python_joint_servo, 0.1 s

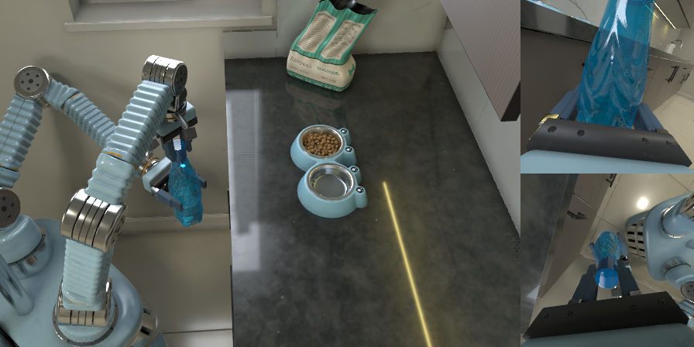R joints -43 6 -19 79 163 -102 118, 409 -180 903, 1 0 -100, -99 11 -1, 36. L joints 19 54 62 123 116 20 -5, 411 -197 749, 8 -100 0, -100 -8 0, 81. Torso joints 252. Camera -105 -872 1823, 49 42 -77, 66 -75 1
right.servo_j([-0.757, 0.108, -0.330, 1.381, 2.842, -1.784, 2.056])
right.gripper.move(0.036)
left.servo_j([0.330, 0.944, 1.078, 2.144, 2.019, 0.348, -0.087])
left.gripper.move(0.081)
torso.move(0.252)

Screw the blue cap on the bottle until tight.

right.servo_j([-0.759, 0.116, -0.340, 1.374, 2.850, -1.794, 2.207])
right.gripper.move(0.000)
left.servo_j([0.329, 0.942, 1.078, 2.142, 2.021, 0.347, -0.087])
left.gripper.move(0.071)
